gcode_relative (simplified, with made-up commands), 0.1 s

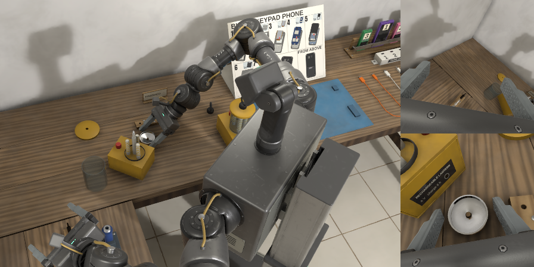R 521 -109 26, 35 64 -68, 88 -48 0, 76. L 335 471 413, 90 -16 -40, -8 -97 21, 110. Base. Camera -173 770 1405, 31 -56 -77, -84 -55 7

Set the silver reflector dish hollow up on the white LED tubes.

T1 G91 G1 X0.0 Y0.0 Z0.0 A0.0 B0.0 C0.0 S51.4
